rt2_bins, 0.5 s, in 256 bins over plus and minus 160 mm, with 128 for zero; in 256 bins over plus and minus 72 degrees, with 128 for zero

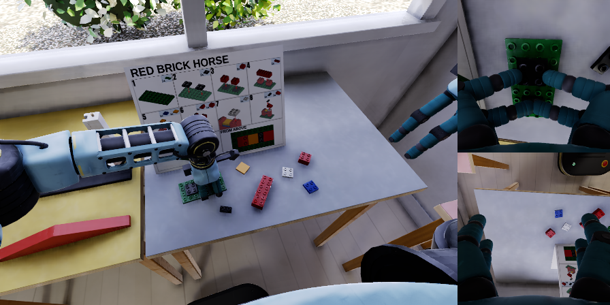R 259 -441 283, 0 0 -100, 0 100 0, 112, tips 19 -66 131, 19 66 131, -19 66 131, -19 -66 131. L 431 -53 17, 7 -1 -100, -100 -5 -7, 20, tips 19 16 108, 19 -19 110, -19 -6 103, -19 6 103. Base. Head -17 53. Camera 123 -24 569, 57 -17 -80, -29 -96 0

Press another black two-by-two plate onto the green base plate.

0 128 128 128 128 128 128 0 128 128 128 128 128 128 128 128 128 128 128 128 128 128 121 128 128 128 244 128 128 128 128 128 128 128 128 128 128 128 128 128 128 128 128 128
